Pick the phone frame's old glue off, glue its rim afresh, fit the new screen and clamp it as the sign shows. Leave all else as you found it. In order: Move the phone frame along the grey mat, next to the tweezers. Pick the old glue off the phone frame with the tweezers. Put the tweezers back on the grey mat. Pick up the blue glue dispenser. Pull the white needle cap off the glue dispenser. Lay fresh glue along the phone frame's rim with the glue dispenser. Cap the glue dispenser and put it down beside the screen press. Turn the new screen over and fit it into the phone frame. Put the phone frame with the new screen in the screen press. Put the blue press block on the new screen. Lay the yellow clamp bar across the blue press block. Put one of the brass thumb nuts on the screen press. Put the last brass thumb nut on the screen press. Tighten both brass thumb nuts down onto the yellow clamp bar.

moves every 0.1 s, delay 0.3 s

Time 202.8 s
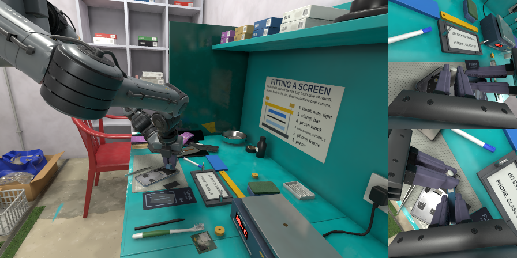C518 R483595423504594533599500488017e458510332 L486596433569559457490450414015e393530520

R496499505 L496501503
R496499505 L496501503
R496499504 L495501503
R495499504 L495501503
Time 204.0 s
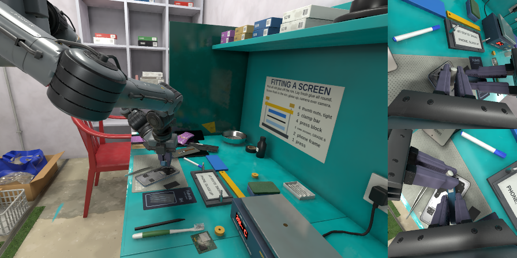C518 R477595429504594533599500488017e458511336 L481596439568559457490450414015e389528525

R495499497 L495502496
R495499496 L495502495
R496499496 L496501495
R496499497 L496501495
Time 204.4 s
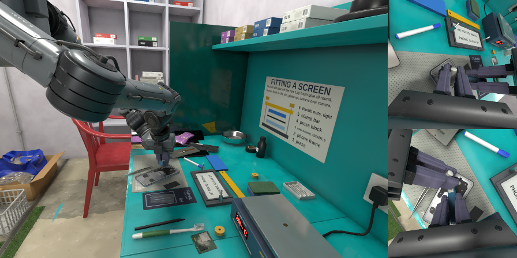C518 R475595429504594533599500488017e457512336 L479596439568559457490450414015e387528526

R496499497 L496501495
R495499496 L495501495
R495499496 L495501495
R496499496 L496502495
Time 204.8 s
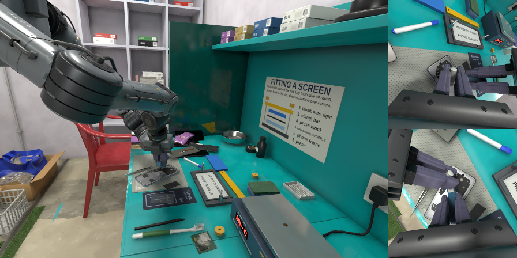C518 R473595427504594533599500488017e457512334 L477596437568559457490450414015e387528525

R496499497 L496501495
R496499497 L496501495
R496499497 L496501495
R496499496 L495501495
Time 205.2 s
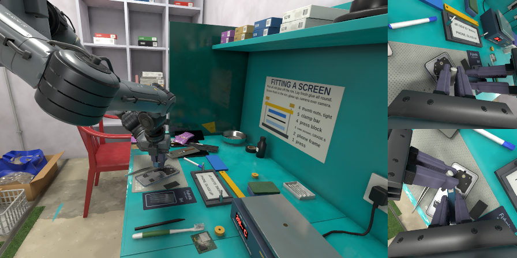C518 R471595426504594533599500488017e456512332 L475596435568559457490450414015e386529525

R495499496 L495501495
R495499496 L495502495
R496499497 L496502495
R496499497 L496501496
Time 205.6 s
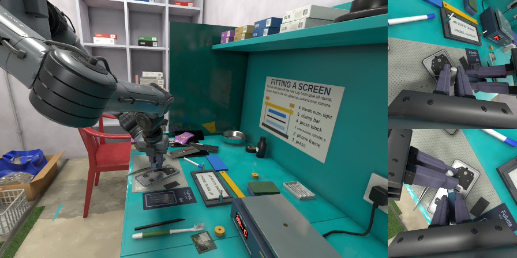C518 R470595424504594533599500488017e456512330 L473596434569559457490450414015e385530524

R496499497 L496501496
R496499497 L496501495
R496499496 L496501495
R496499496 L496501495
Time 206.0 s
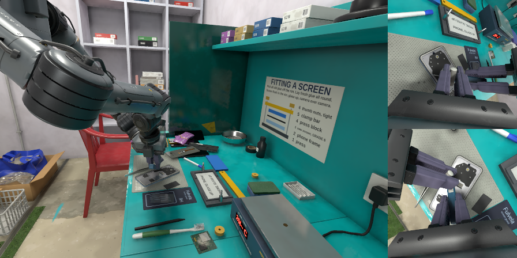C518 R468595422504594533599500488017e455512328 L472596432568559457490450414015e385530524

R496499496 L496501495
R496499497 L495501495
R496499497 L495501495
R496499496 L496501495
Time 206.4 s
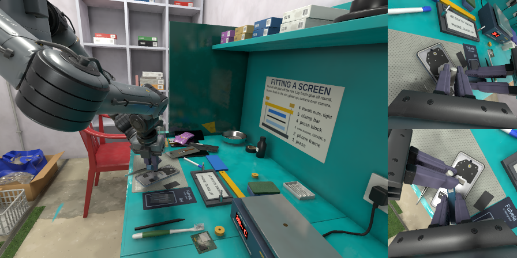C518 R466595420504594533599500488017e454512326 L470596430568559457490450414015e384531523

R496499496 L496501495
R496499496 L496501495
R496499497 L495501495
R496499497 L495501496
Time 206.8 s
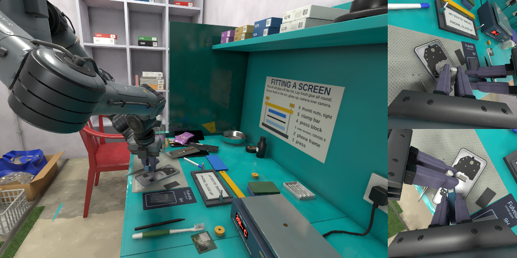C518 R464595419504594533599500488017e453512324 L468596428568559457490450414015e384532523

R496499497 L496501495
R496499496 L496502495
R496499496 L495501495
R495499496 L495501495
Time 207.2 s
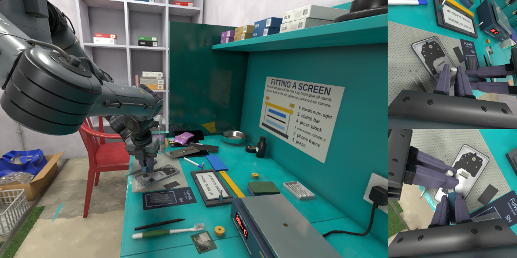C518 R462595417504594533599500488017e453512322 L466596427568559457490450414015e383532522

R496498497 L495501495
R496499497 L496501496
R496499497 L496502496
R496499496 L496501495
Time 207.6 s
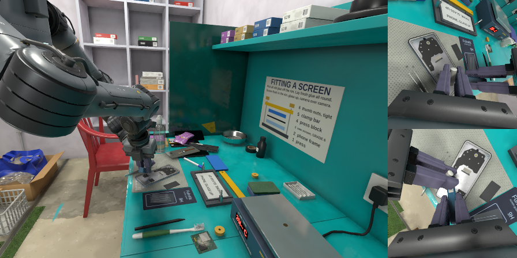C518 R460595415504594533599500488017e452512320 L464596425568559457490450414015e382533521

R496499496 L496501495e502501499
R496499496 L496501495e502501499
R496499497 L496501496e500501498
R495499497 L495501496e499501498
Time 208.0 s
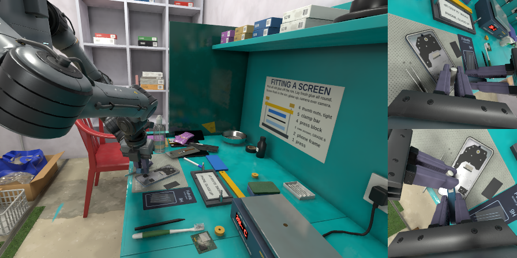C518 R459595414504594533599500488017e451512318 L462596423568559457490450414015e382534521

R495499496 L495501495
R496499496 L496501495
R496499496 L496501495
R496499497 L496501495
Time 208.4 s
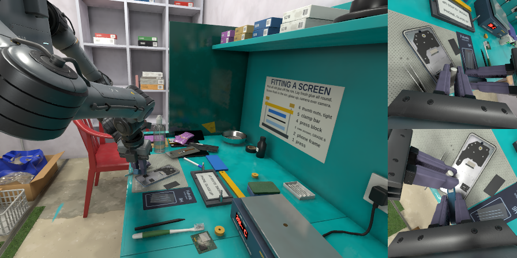C518 R457595412504594533599500488017e450512316 L461596422568559457490450414015e382534520

R496499497 L496501496
R496499497 L496501495
R496499496 L495502495
R496499496 L495501495
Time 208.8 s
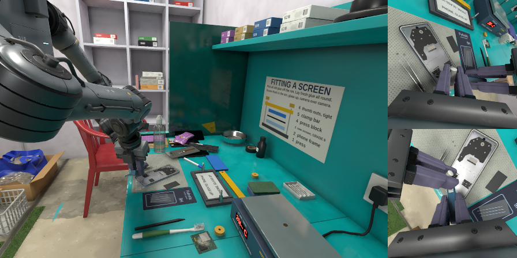C518 R455595410504594533599500488017e449512314 L459596420568559457490450414015e382535519

R496499497 L495501496
R496499497 L496501496
R496499496 L496501495
R496499496 L496501495
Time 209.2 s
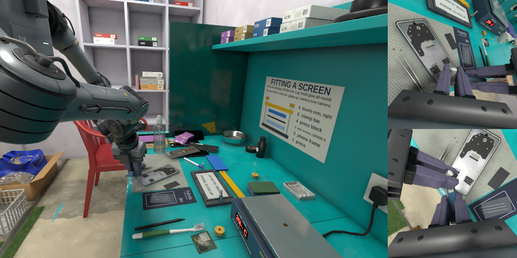C518 R453595408503594533599500488017e448512313 L457596418569559457490450414015e381536518

R496499496 L495501495
R496499497 L495501496
R496499497 L495502495
R496499496 L496502495
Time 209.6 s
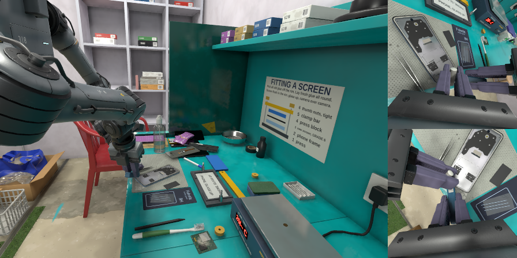C518 R451595407504594533599500488017e447512311 L455596417568559457490450414015e380537518

R496499496 L496501495
R496498497 L495501496
R496498497 L495501496
R496499496 L496502495
